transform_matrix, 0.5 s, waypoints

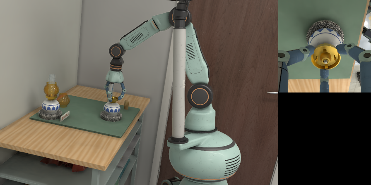R 334 237 122, 0 0 -100, -99 -11 0, 47, tips 0 -29 145, 28 16 146, -29 16 146. Base. Camera -903 1182 640, 71 -64 -29, -64 -76 12
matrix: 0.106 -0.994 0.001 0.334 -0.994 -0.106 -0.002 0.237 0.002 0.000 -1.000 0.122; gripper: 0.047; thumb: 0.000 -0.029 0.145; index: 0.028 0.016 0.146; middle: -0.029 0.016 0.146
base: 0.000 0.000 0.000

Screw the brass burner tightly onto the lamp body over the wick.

matrix: -0.831 -0.556 -0.003 0.333 -0.556 0.831 -0.001 0.235 0.003 0.001 -1.000 0.118; gripper: 0.032; thumb: 0.000 0.003 0.129; index: -0.013 -0.006 0.120; middle: 0.013 -0.006 0.119
